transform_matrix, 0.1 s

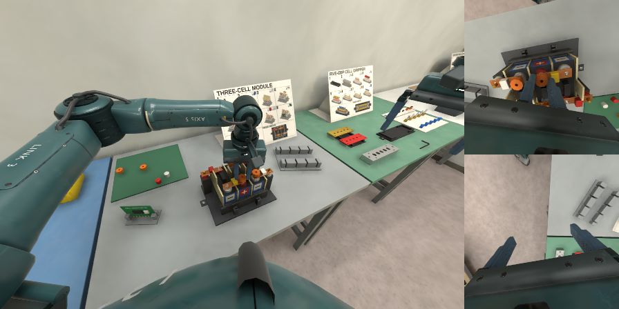R 451 -387 297, -1 -1 -100, 71 70 -1, 110. L 435 9 133, -1 0 -100, -12 99 0, 25. Base. Camera 113 8 498, 75 8 -66, 10 -99 0
right matrix: -0.700 0.714 -0.006 0.451 0.714 0.700 -0.006 -0.387 0.000 -0.009 -1.000 0.297; gripper: 0.110
left matrix: -0.993 -0.119 -0.006 0.435 -0.119 0.993 -0.002 0.009 0.006 -0.001 -1.000 0.133; gripper: 0.025
base: 0.000 0.000 0.000

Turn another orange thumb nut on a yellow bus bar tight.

left matrix: -0.923 0.385 -0.007 0.434 0.385 0.923 -0.004 0.009 0.005 -0.006 -1.000 0.133; gripper: 0.015
